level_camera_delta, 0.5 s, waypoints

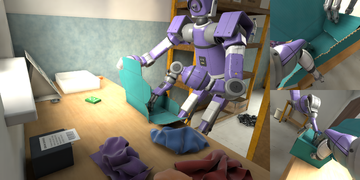R 22 347 1000, 21 91 -37, 44 -42 -79, 24, tips 15 27 124, 21 67 125, 4 67 125, -12 63 122. L 144 393 885, 9 99 6, 90 -11 43, 96, tips 15 16 121, 21 -110 122, 4 -111 123, -13 -111 120. Base. Camera 1155, 1 33 94, 100 -2 0

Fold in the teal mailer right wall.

R501539496532501518501t500500500m500501500r500500500 L506510502503500495500t500500499i500500499m500517503r500501500 B500500500
